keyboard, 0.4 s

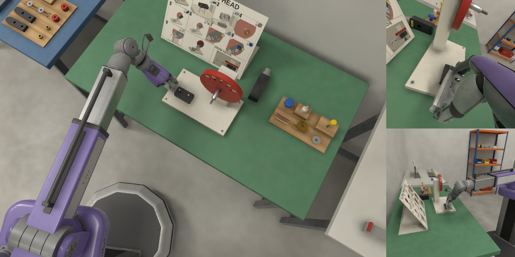R -120 1099 532, 16 96 21, 75 2 -66, 76, tips 15 -1 123, 24 90 122, 6 89 123, -8 28 65, -17 31 56. Base. Camera 1201, -1 96 27, 100 1 0

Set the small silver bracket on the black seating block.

> d59 f2 s36 q8 j1 x15 ring 0 1 -1
